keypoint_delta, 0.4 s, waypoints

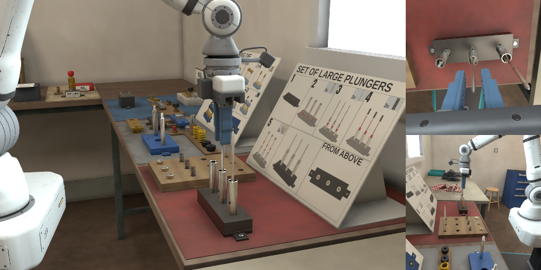R 35 230 843, 0 100 0, 29 0 -96, 20. Camera 392, 0 26 97, 100 2 0

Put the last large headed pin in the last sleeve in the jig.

R512496505499500505502500496
